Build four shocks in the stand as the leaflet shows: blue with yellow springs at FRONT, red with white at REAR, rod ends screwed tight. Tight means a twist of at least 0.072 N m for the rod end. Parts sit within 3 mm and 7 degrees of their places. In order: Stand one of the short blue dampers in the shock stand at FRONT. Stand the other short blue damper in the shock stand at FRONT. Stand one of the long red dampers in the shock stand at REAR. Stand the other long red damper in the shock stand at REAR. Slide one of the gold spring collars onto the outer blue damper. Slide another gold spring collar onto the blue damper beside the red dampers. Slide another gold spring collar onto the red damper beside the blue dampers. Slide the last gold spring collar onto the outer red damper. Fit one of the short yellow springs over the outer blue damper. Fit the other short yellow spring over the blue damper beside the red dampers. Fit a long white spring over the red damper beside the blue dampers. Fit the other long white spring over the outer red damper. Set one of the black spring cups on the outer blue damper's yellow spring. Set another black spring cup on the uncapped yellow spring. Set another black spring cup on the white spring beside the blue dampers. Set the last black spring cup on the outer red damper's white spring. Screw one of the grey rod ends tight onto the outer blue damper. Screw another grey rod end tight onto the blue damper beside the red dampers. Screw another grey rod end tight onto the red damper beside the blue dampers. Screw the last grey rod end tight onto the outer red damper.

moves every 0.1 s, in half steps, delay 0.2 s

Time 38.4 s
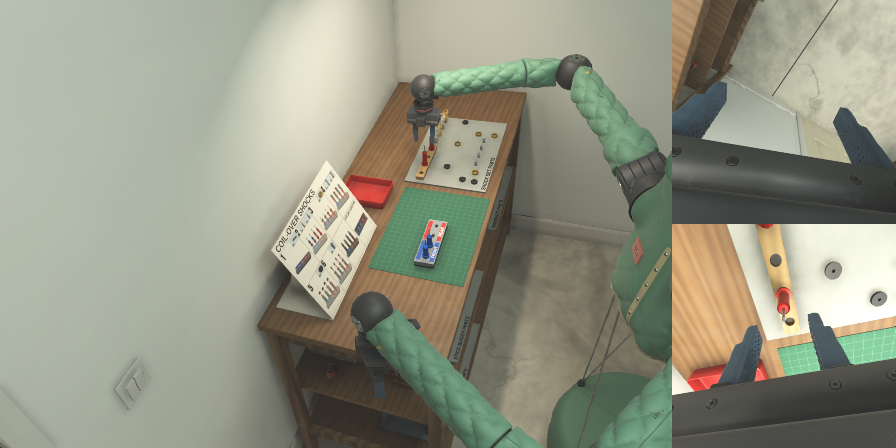C542 R543819699500600500593500463048e670764697 L489796443500600500497500400110e573769353

hold
R504496498
hold
hold
hold
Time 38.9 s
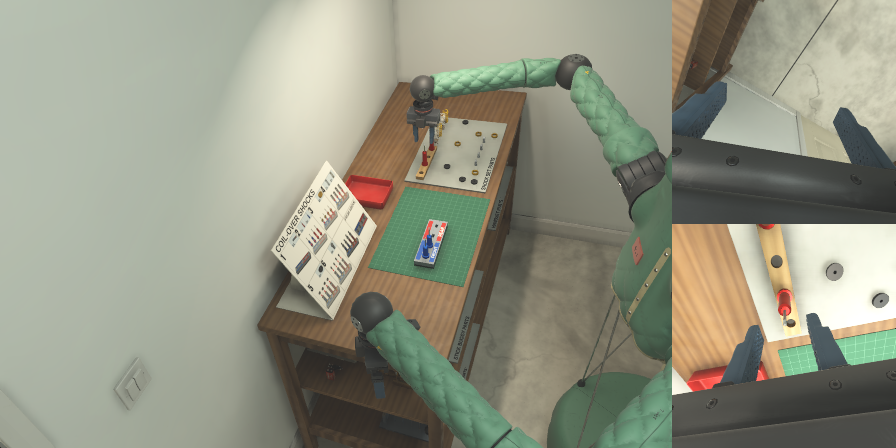C542 R542820699500600500593500463045e670764697 L488796443500600500497500400110e573769353

hold
hold
R505494497
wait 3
R503510497
R503526497
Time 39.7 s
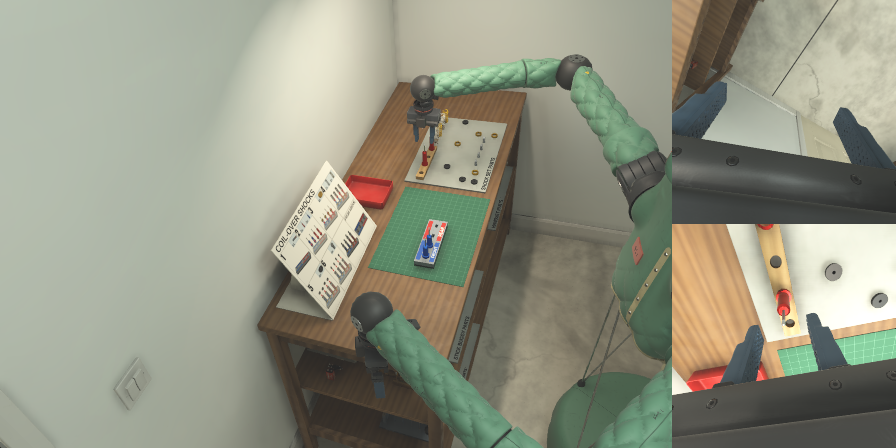C542 R543819698500600500593500463045e670764697 L488796443500600500497500400110e573769353

R503540497e483492499
R503548497
R504546498
R501538498
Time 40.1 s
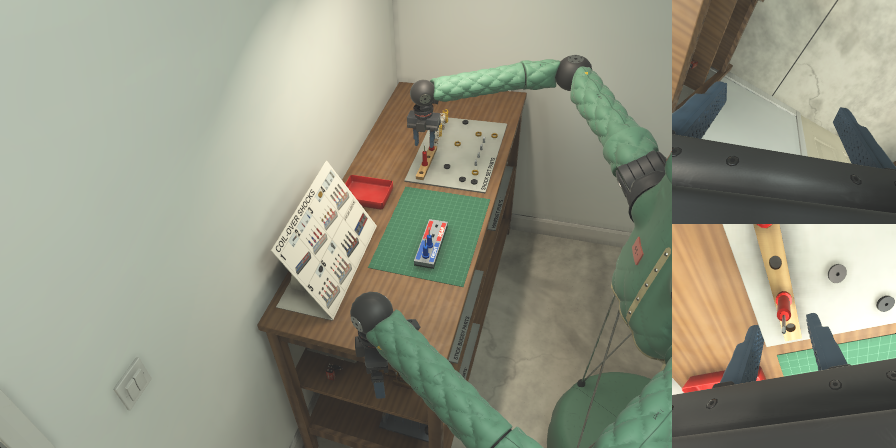C542 R542825698500600500593500463045e670765697 L488796443500600500497500400110e573769353

R503528497
R504516498
R504504498
hold
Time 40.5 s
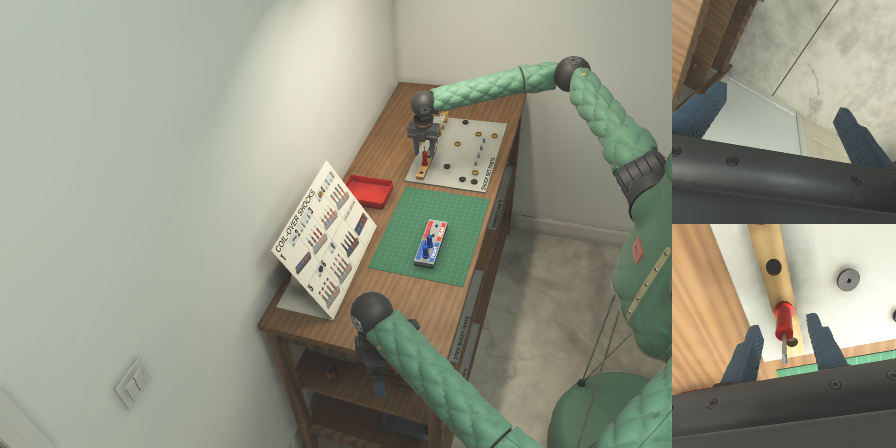C542 R542835698500600500593500463045e669766697 L488796443500600500497500400110e573769353

hold
R503494497500500500460
R503494497500500500460
R503496500500500500460
R503496500500500500460
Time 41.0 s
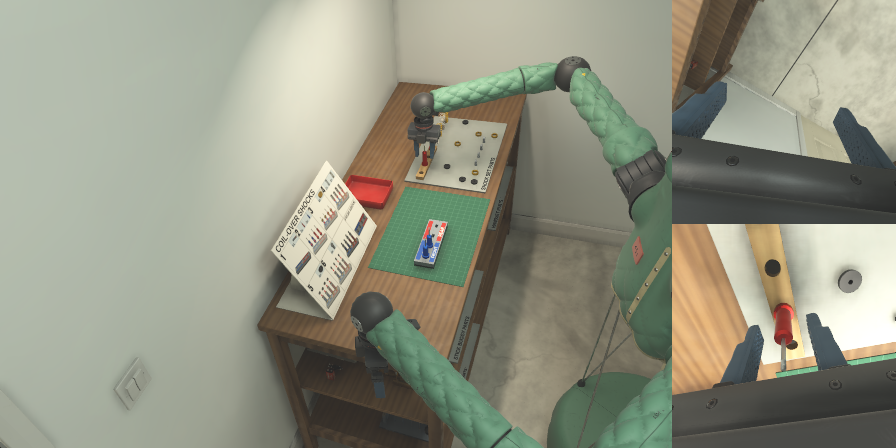C542 R543836698500600500593500463045e669766697 L488796443500600500497500400110e573769353

R504496498500500500478
hold
R503494497
hold
hold
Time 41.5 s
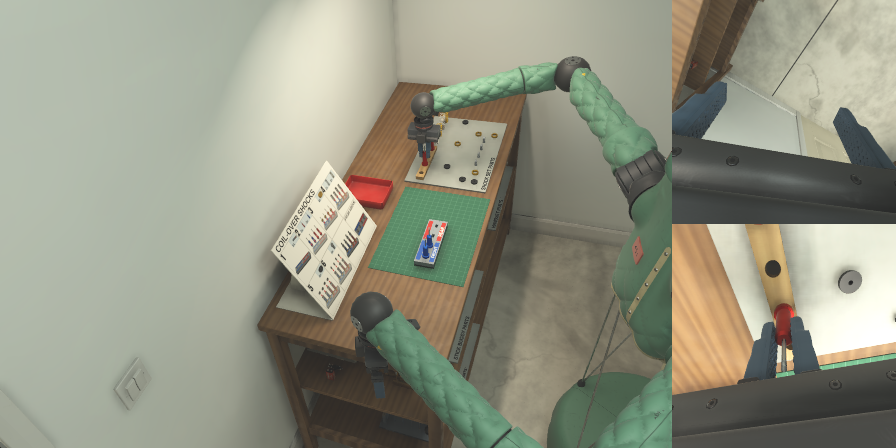C542 R543836698500600500593500463015e669766697 L488796443500600500497500400110e573769353

hold
R504476498
R504456495
R503442479
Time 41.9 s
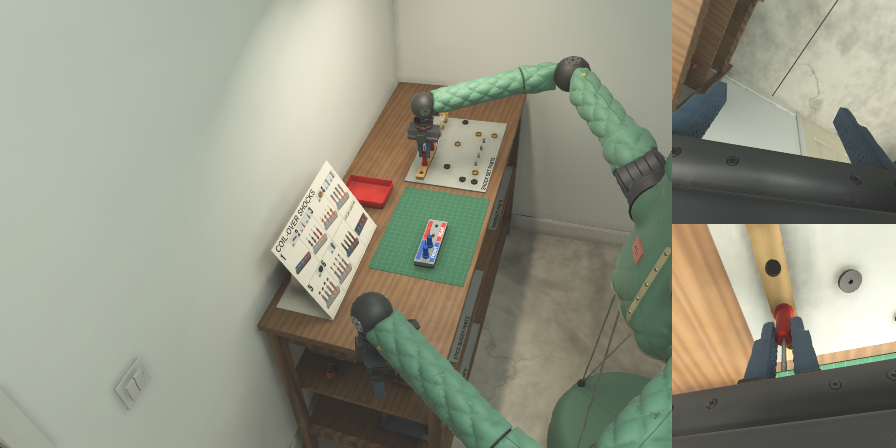C542 R543836698500600500593499463015e669766697 L488796443500600500497500400110e573769353

R501438459
R499450436
R499468421
R499482418
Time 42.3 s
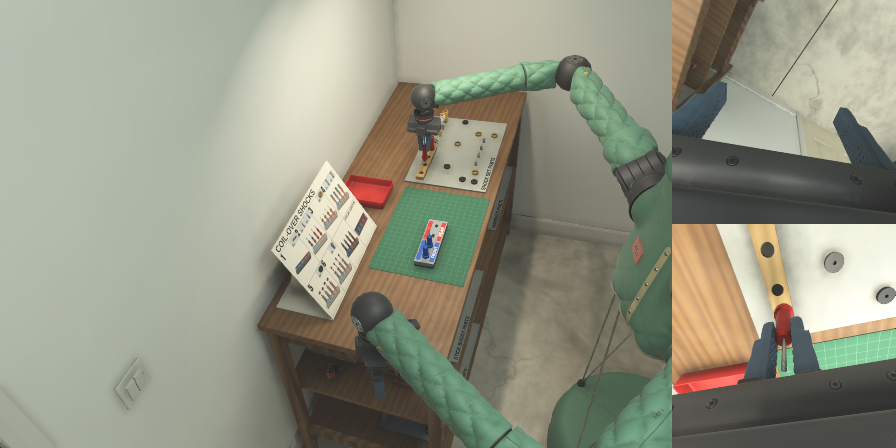C542 R542824692500600500593500463015e670765697 L489796443500600500497500400110e573769353

R499490412
R498496404e462460492
R499498397
R499500391500498500500
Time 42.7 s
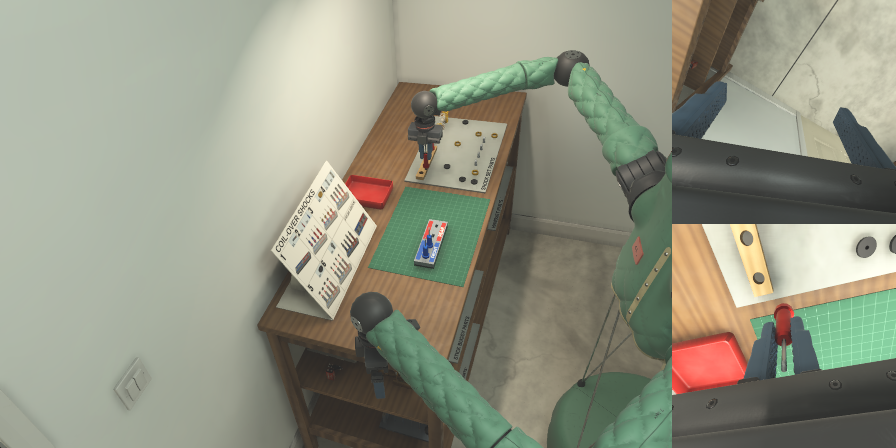C542 R541821673500600500593500463015e667760696 L488796443500600500497500400110e573769353

R497498390
R497498390
R497498390
R497498390e431446473
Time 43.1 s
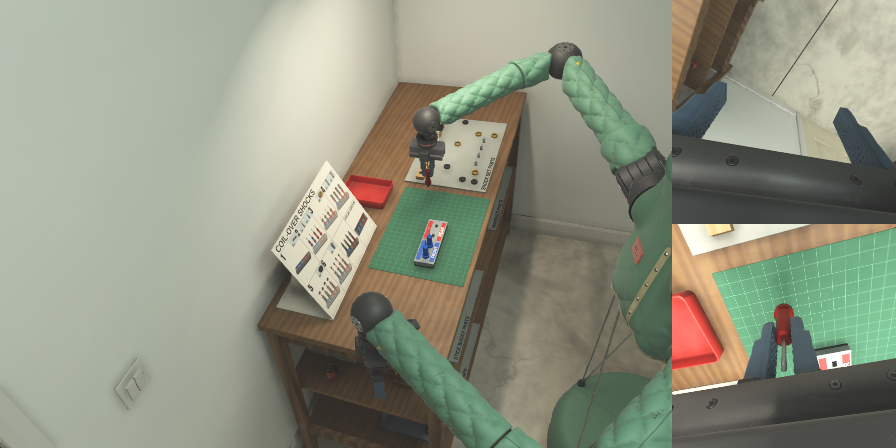C542 R540822650500600501593500464015e659751694 L488796443500600500497500400110e573769353

R496498394
R497498402
R499498412499498502500
R499500421
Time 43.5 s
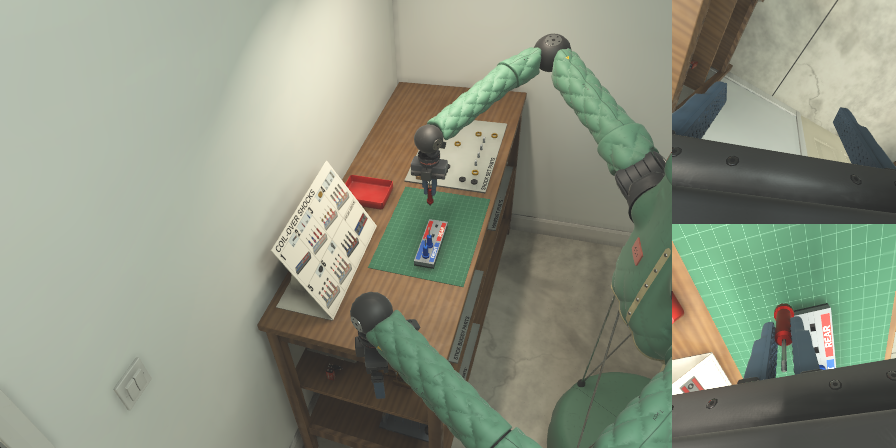C542 R539823626501600501593500464015e647739689 L488796443500600500497500400110e573769353

R499502431
R498508435e439474469
R499514436e437484469
R501524453e446490474
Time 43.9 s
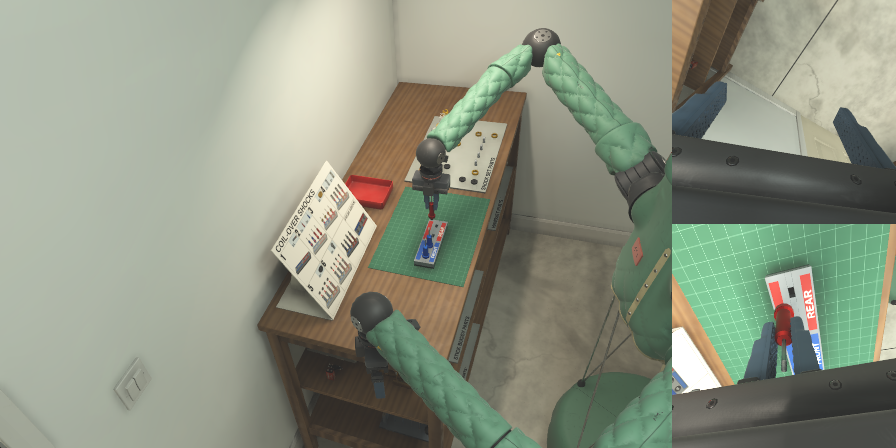C542 R538824610500600500593500464015e637731683 L488796443500600500497500400110e573769353

R501526472
R502516486
hold
hold
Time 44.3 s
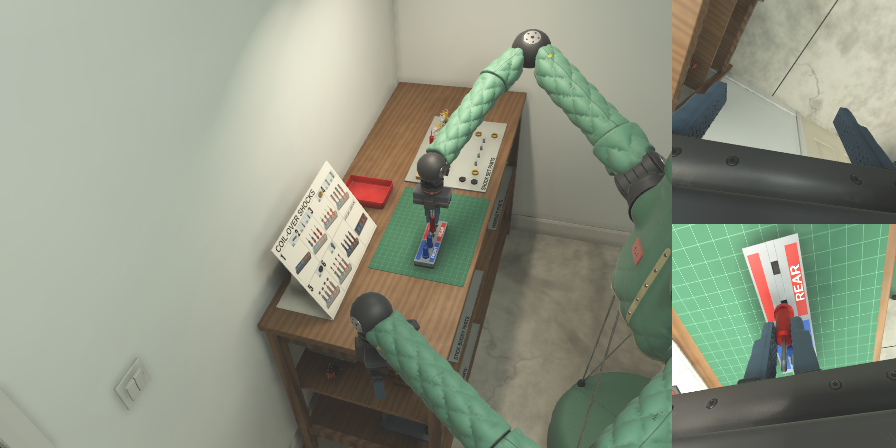C542 R538829601500600500593500465015e628728679 L488796443500600500497500400110e573769353

hold
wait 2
R501498498
R502498501
hold
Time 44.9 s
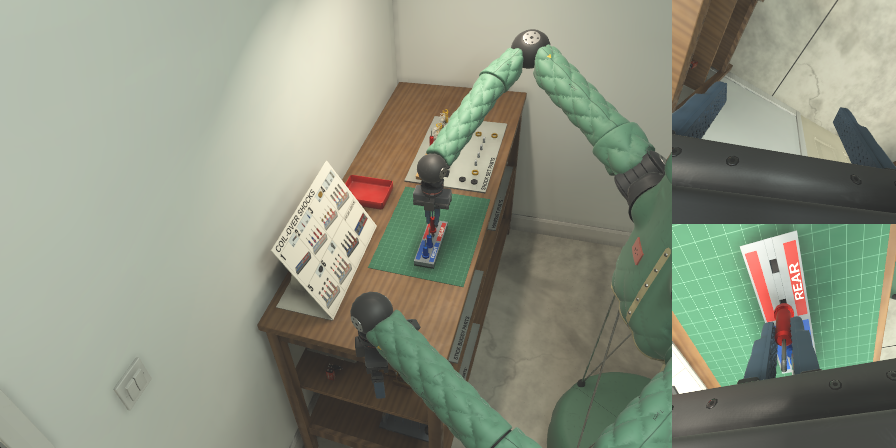C542 R538830601500600500593500465015e627728679 L488796443500600500497500400110e573769353

hold
hold
R503504497
R504510498
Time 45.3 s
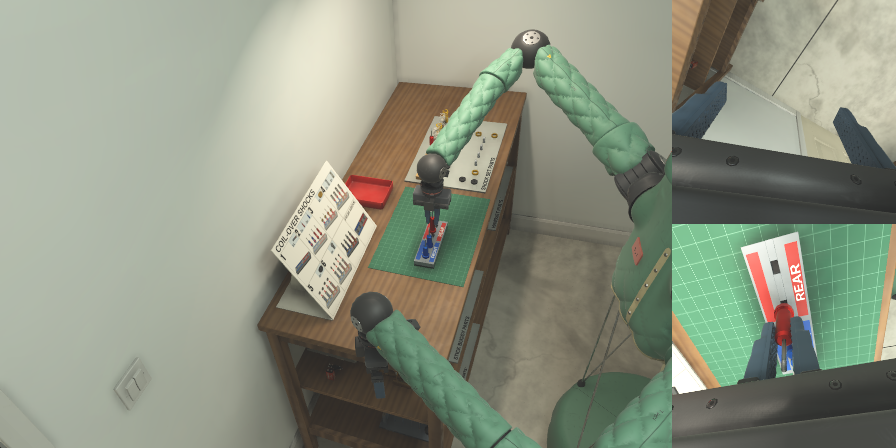C542 R538830601500600500593500464015e627728679 L488796443500600500497500400110e573769353

R504514498
R501514498
R501512498
R503510500
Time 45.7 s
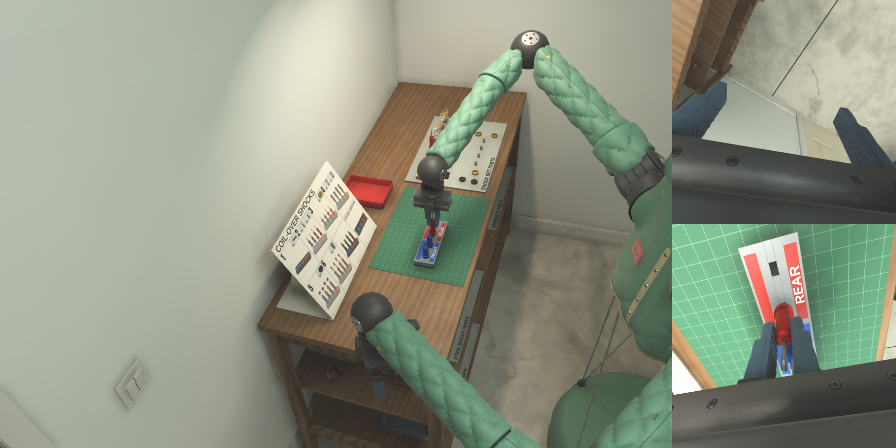C542 R538832601500600500593500465015e627729679 L488796443500600500497500400110e573769353

R503506500
hold
hold
R503498497500500500521
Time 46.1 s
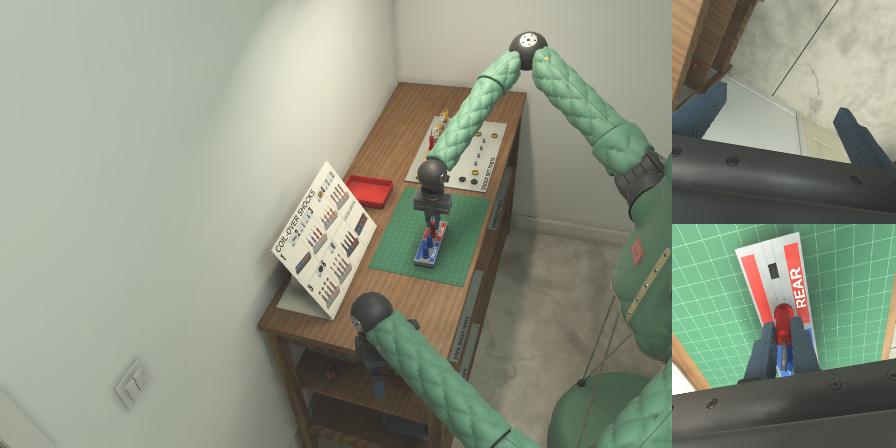C542 R538835601500600500594500465015e626730678 L488796443500600500497500400110e573769353

hold
hold
hold
hold
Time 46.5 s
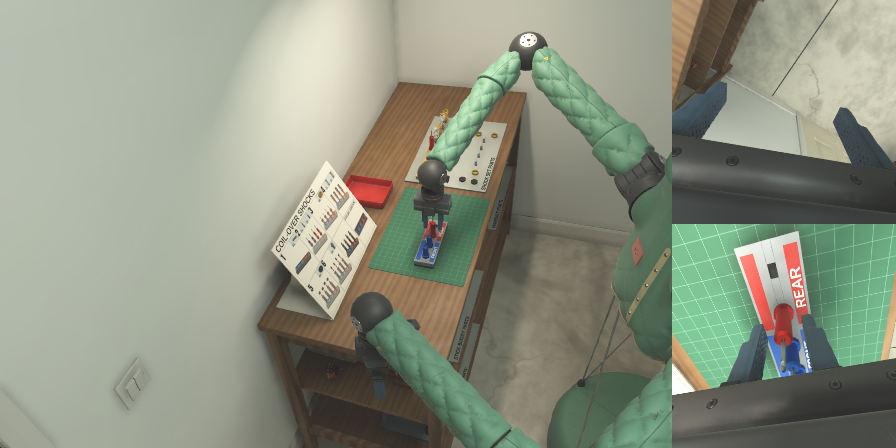C542 R538835601500600500594500465036e625730678 L488796443500600500497500400110e573769353

hold
R503478500
R503458500
R503436500
R502420504e511486499
R505420525
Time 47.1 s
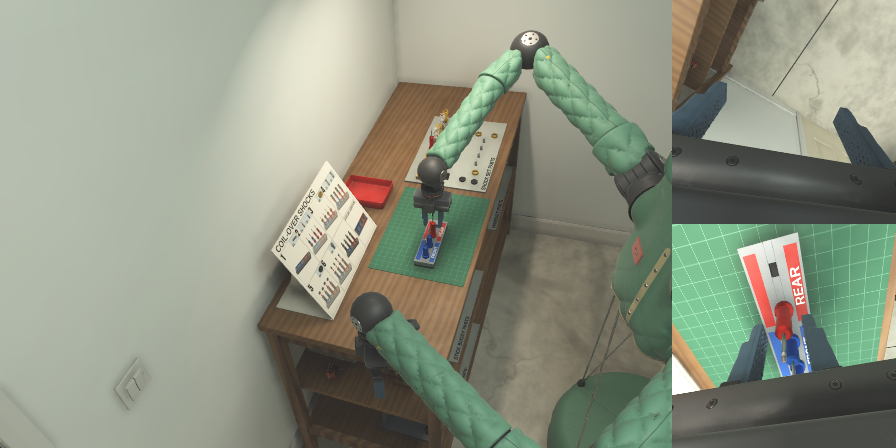C542 R538831601500600500593500465036e627728679 L488796443500600500497500400110e573769353

R508432549500500500504
R510448569
R512466584
R513482590
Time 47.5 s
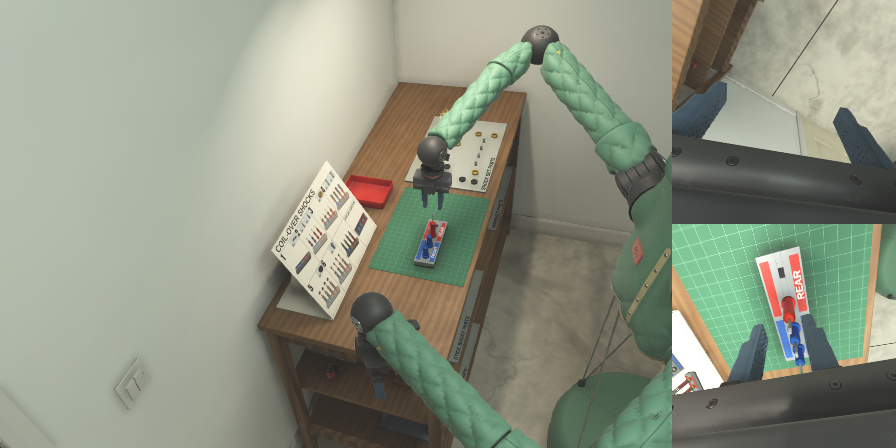C542 R539815607500600500594500465036e637728682 L488796443500600500497500400110e573769353

R511490591e540544524
R513496595e539548523
R513500598e538546520
R514498601503502500500e535546517
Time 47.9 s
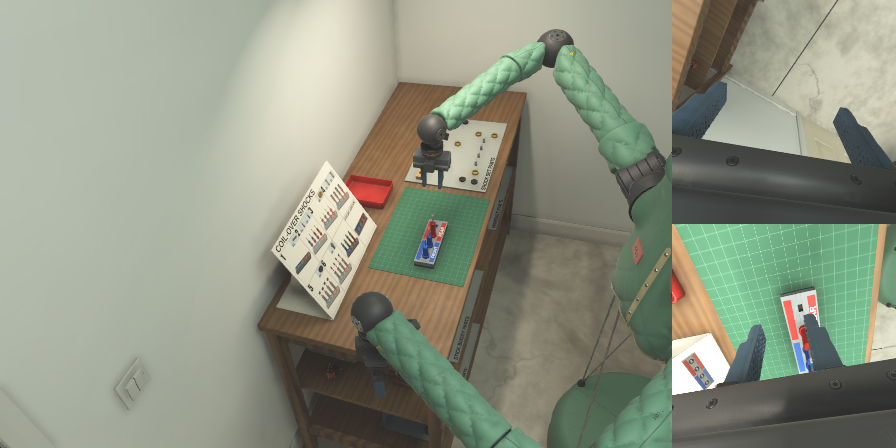C542 R541811626500600499594500465040e650738689 L489796443500600500497500400110e573769353

R515498602e537548516
R515498602e532542512
R515500605501500498504e526542509
R514500604
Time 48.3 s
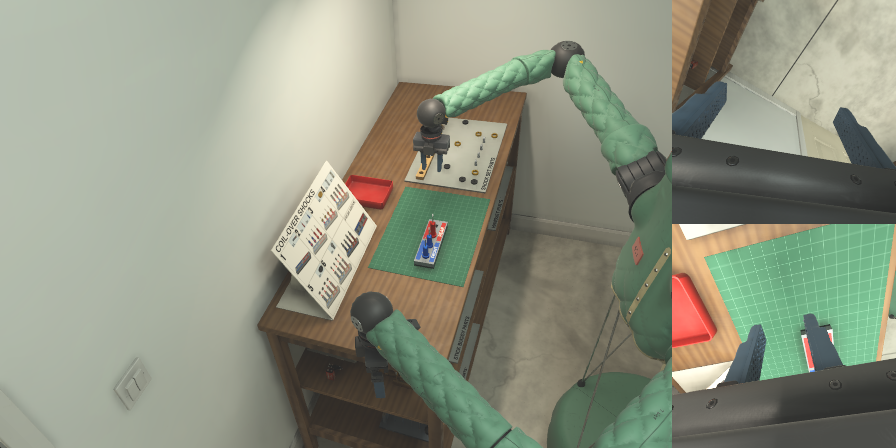C542 R543811649500600500593500464040e662751695 L489796443500600500497500400110e573769353

R514500604
R514498604502502501500
R515496602
R515496602
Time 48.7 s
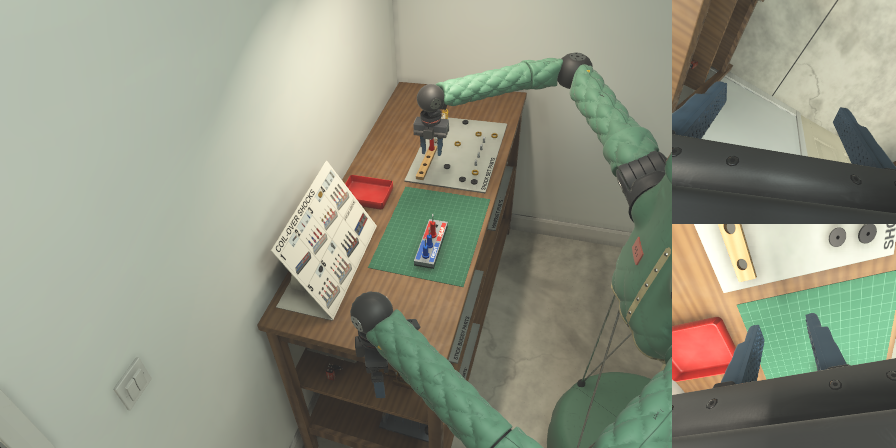C542 R546812672500600499593499464044e671764697 L488796443500600500497500400110e573769353

R513498598
R513498590
R511498580
R510498569
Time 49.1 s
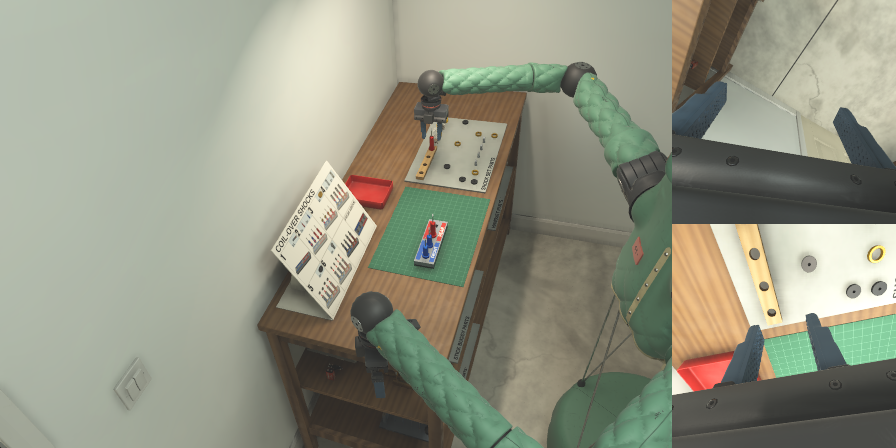C542 R549813695500600499593500463044e675773698 L489796443500600500497500400110e573769353

R509500563
R510506559
R510514556
R507522541
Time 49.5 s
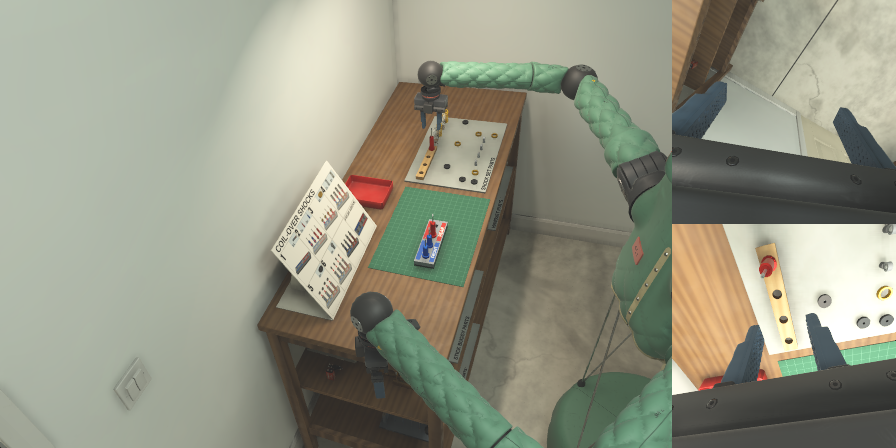C542 R550813710500600499593500463044e676775698 L488796443500600500497500400110e573769353

R505524525
R505514510
hold
hold
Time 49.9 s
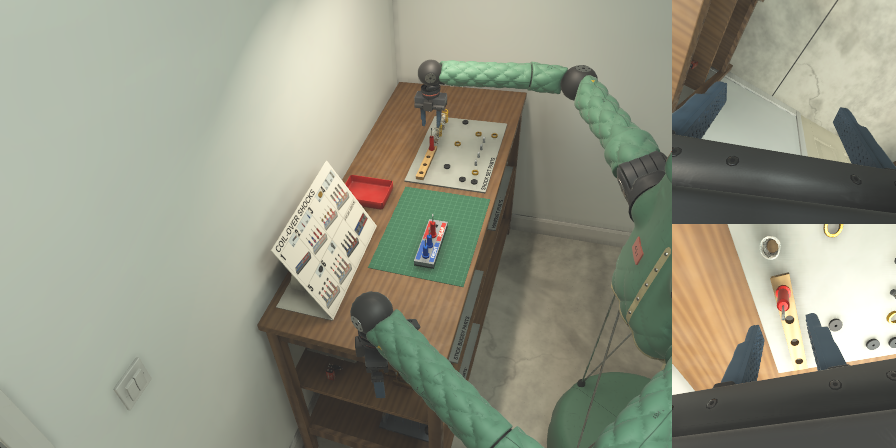C542 R552819721500600499593500463044e676775698 L488796443500600500497500400110e573769353

hold
hold
hold
hold
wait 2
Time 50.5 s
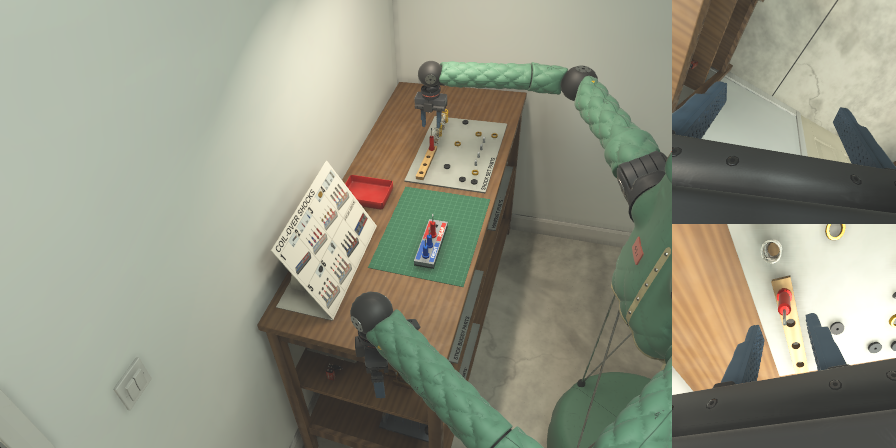C542 R552820722500600500593500463044e676776698 L488796443500600500497500400110e573769353

R505510497
R505526497
R503540497
R503546497
R505546497
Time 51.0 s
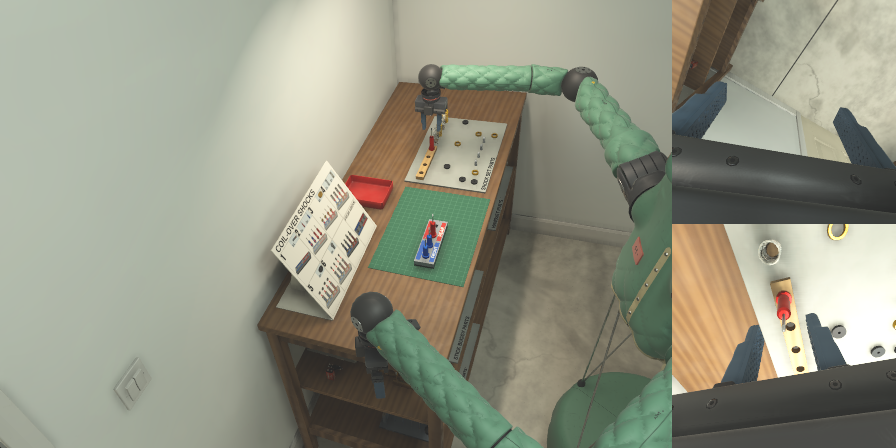C542 R552823722500600500593500463044e677777698 L489796443500600500497500400110e573769353

R505540497
R503526497
R503516497
hold
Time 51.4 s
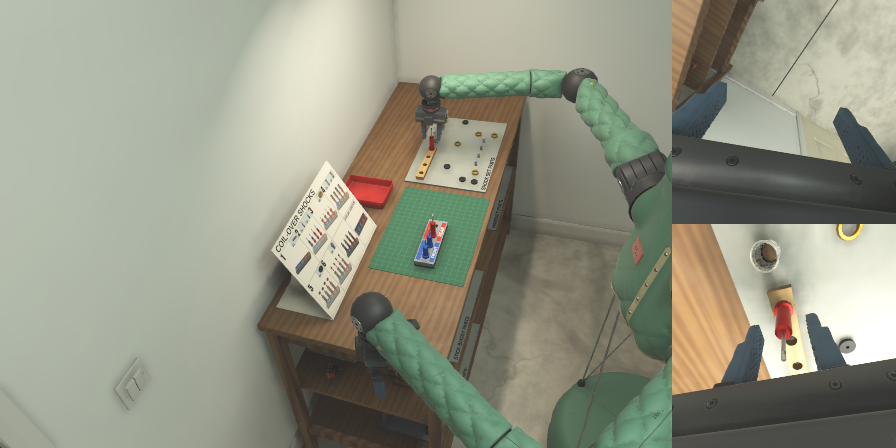C542 R552834721500600500593500463044e677778698 L488796443500600500497500400110e573769353

R505498497
R505496497500502500460
R504496498500502500460
R504494498500500500460
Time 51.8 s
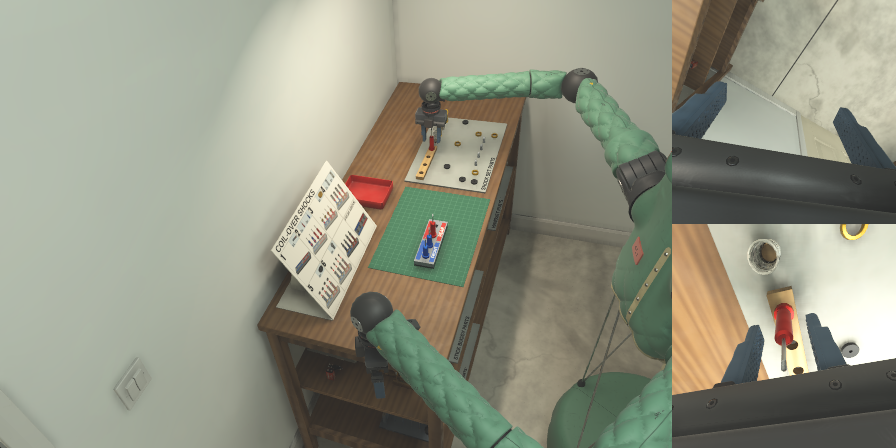C542 R552836721500600500593500463044e677778698 L488796443500600500497500400110e573769353

R503494497500498500464
hold
hold
R505496497
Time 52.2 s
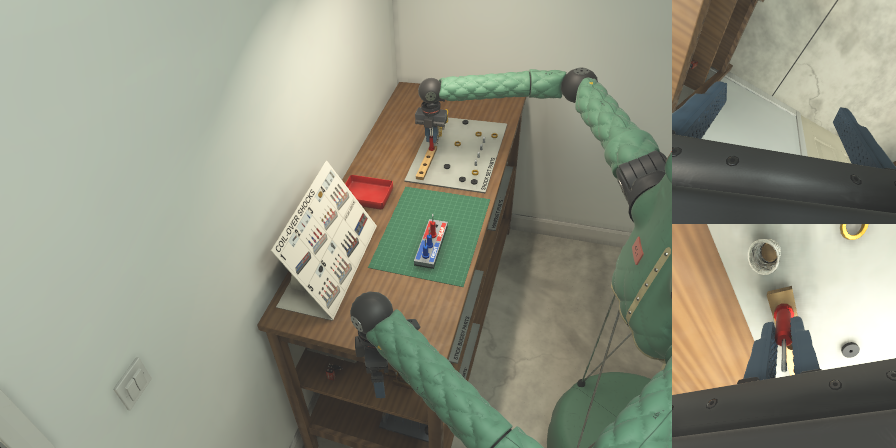C542 R552836721500600500593500463015e677778698 L488796443500600500497500400110e573769353

hold
hold
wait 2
R504476498
R504456495
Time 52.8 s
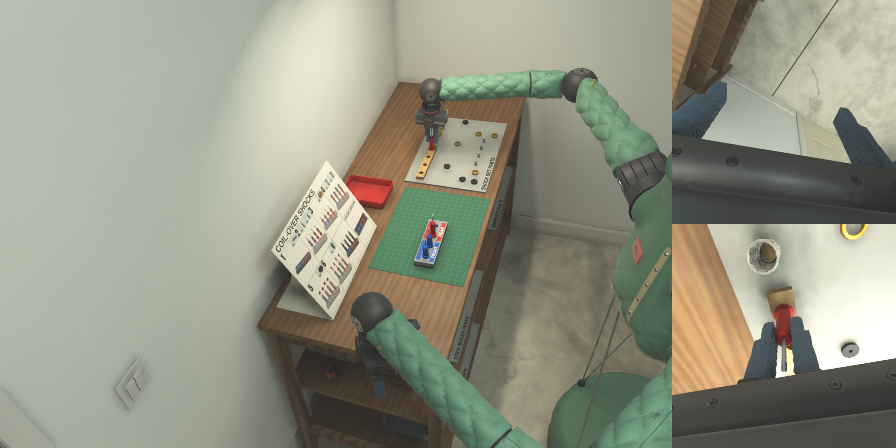C542 R552836721500600500593500463015e677778698 L488796443500600500497500400110e573769353

R503442479
R501436459
R498446438
R495464422
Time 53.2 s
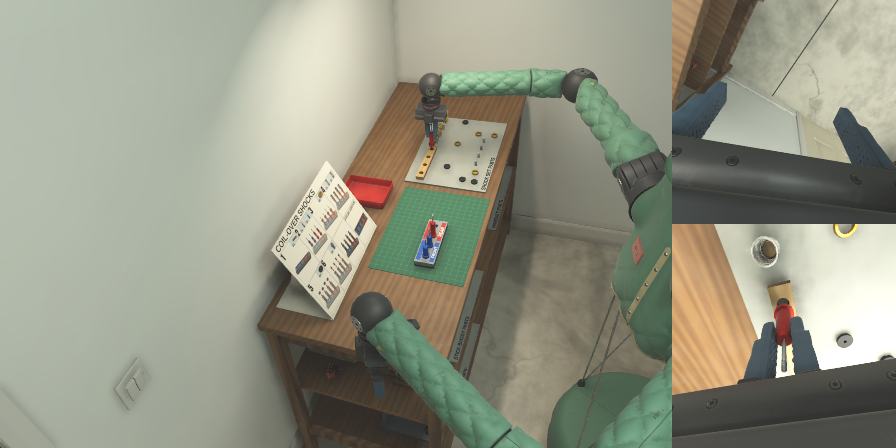C542 R552829720500600500593500463015e677778698 L488796443500600500497500400110e573769353

R496480415
R496488412
R495494404
R495494395
